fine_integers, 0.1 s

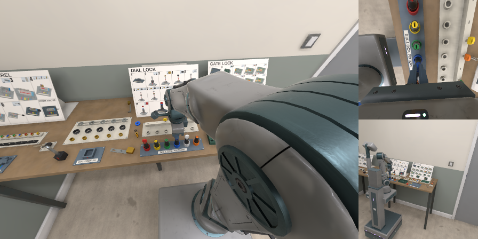R 345 113 91, 2 0 -100, 100 1 2, 4. Base. Head -7 46. Camera 3 141 563, 69 -8 -72, -11 -99 0
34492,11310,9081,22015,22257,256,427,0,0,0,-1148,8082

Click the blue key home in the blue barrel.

34491,11321,8274,22025,22242,256,28,-5,1,0,-1138,8083
